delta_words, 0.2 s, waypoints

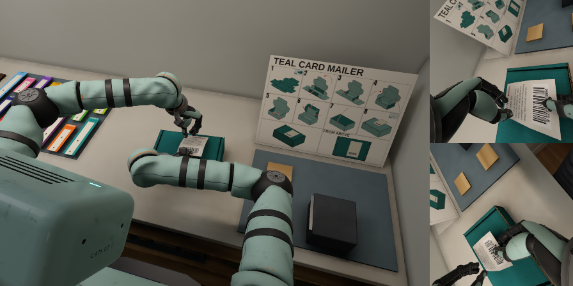R -91 661 481, 24 25 94, 24 92 -31, 0, tips 13 37 104, 18 49 104, 3 45 104. L -94 662 560, -20 97 -17, -75 -26 -61, 13, tips 12 -26 105, 18 -52 105, 3 -53 105. Base. Camera 1617, -2 79 62, 100 2 0

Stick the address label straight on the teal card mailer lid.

R down 6 near 2 tipnear 2 ccw 1 tipleft 1 open 1t500503499i500498500m500499500 L right 8 down 15 near 6 tipaway 0 open 1t501500499i500499500m500500500 B501500500
